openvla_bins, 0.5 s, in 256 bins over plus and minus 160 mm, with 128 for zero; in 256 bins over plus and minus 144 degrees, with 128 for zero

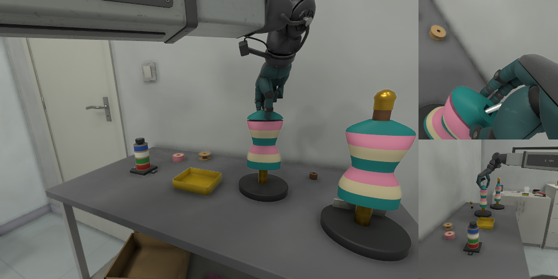R 151 -73 522, 5 97 24, 2 -24 97, 34, tips 14 20 122, 24 70 122, 6 67 123, -8 29 64, -17 31 56. Base. Camera 1094, -4 -97 -25

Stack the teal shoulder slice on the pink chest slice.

128 131 128 128 128 128 103 127 117 130 129 133 128 128 134 130 128 128 129 128 128 127 128 128 128
